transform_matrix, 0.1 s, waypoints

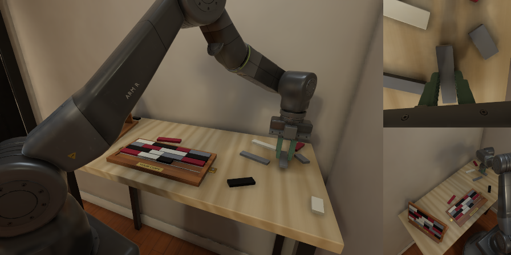R 600 -345 30, 0 0 -100, 12 -99 0, 23. Base. Camera -20 -363 342, 80 47 -37, 51 -86 0
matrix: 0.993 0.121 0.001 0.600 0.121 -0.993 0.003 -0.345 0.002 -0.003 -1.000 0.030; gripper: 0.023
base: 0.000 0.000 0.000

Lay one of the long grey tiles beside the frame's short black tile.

matrix: 0.983 -0.179 0.041 0.568 -0.179 -0.984 0.008 -0.303 0.039 -0.015 -0.999 0.064; gripper: 0.014
